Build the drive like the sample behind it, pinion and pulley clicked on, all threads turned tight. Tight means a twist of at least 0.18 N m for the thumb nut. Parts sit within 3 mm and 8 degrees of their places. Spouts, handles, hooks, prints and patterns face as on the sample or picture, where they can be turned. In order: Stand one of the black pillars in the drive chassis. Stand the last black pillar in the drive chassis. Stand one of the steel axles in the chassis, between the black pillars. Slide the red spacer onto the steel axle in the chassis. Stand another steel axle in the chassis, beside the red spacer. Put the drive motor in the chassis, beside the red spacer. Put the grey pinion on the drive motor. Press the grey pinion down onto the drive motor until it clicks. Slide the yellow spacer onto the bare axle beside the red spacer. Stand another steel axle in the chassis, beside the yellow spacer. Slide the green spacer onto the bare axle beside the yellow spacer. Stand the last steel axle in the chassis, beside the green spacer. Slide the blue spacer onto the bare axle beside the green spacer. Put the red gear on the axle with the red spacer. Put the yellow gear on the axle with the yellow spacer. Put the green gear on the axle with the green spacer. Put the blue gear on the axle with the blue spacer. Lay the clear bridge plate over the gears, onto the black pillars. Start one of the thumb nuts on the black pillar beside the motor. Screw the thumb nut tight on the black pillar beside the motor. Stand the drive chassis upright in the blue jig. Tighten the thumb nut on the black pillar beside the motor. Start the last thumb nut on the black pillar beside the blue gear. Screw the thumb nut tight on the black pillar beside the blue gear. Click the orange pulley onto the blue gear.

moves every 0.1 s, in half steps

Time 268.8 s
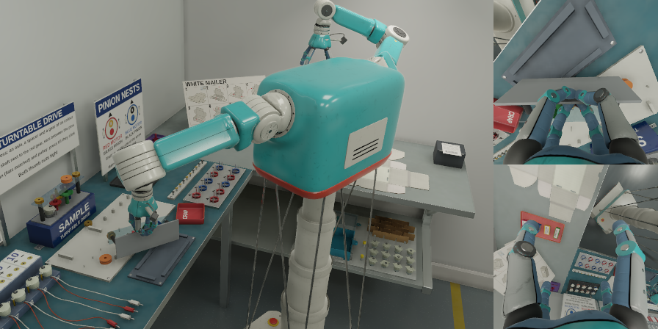C528 R571621689500600500429500430126t500427623i572500623m500572623r428500623e639593689 L430710538497600504479503402003t500507621i508500622m500490622r491500622e445620474

L507490493510500508500
L505492494508500504500
hold
L502494499503500501500
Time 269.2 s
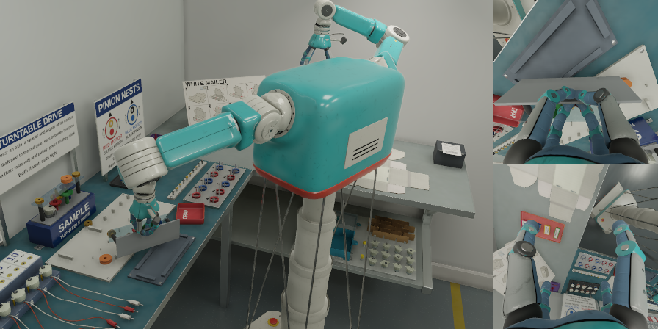C528 R571621689500600500429500430126t500427623i572500623m500572623r428500623e639593689 L431709537494599509479508403003t500507621i508500622m500490622r491500622e447617471

L502494499501500502500
hold
hold
L503496498504496502500
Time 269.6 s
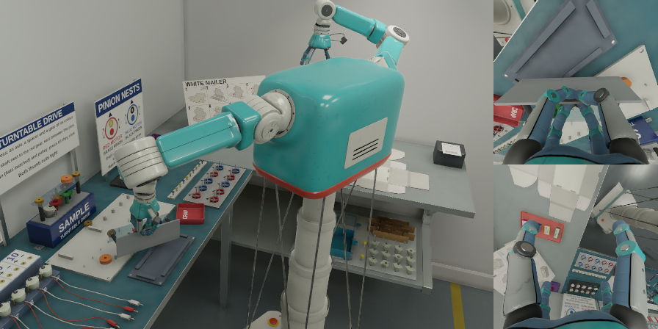C528 R571621689500600500429500430126t500427623i572500623m500572623r428500623e639593689 L431709537493599510479508403003t500507621i508500622m500490622r491500622e447617471

L505496497508492504500
L507496493510490508500
L510498490511488509500
L512498492512484511500t500471471i458499444r543499446
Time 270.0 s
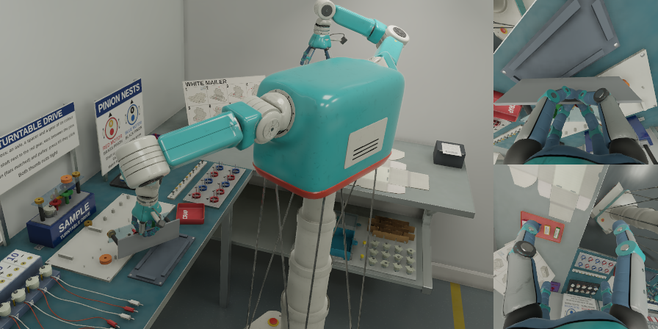C528 R571621689500600500429500430126t500427623i572500623m500572623r428500623e639593689 L432709535488598515486513402003t500507621i508500622m500490622r491500622e449615468

L513500491512482511500
L516500491514480513500
L517500493515480514500i458499444r543499446
L520502494516480516500t500471472i458499444r543499447
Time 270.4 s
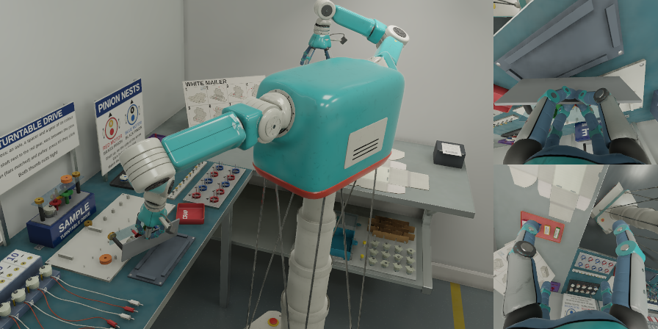C528 R571621689500600500429500430126t500427623i572500623m500572623r428500623e639593689 L435710534477595522498522402003t500507621i508500622m500490622r491500622e452616464

L520502494516478516500i458499444r543499447
L521502495514478517500i458499444m500542444r543499446
L520502498512478518500i458499444r543499446
L520502498512478518500i458499444r543499446
